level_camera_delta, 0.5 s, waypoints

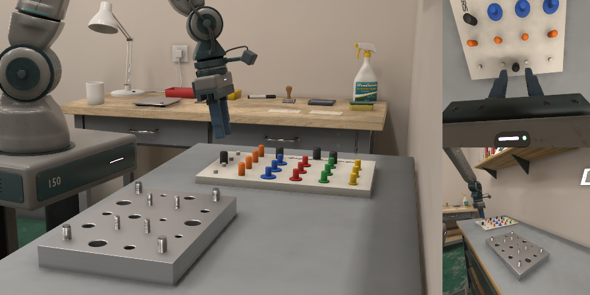R 3 228 1188, 17 98 -5, -31 0 -95, 31. Camera 315, 0 22 98, 100 0 0

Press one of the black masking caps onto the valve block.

R502548501
